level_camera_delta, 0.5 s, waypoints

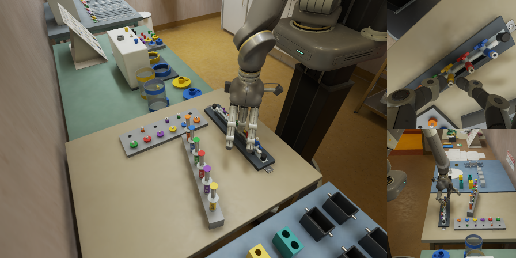R 143 519 551, 0 100 0, -21 0 -98, 15, tips 0 -20 175, 30 124 157, 0 18 178, -30 125 157. Base. Camera 599, -3 70 71, 100 4 0

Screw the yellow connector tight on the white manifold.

R500500500500514500485t500508498i500497502m500487496r500497503 B500500500
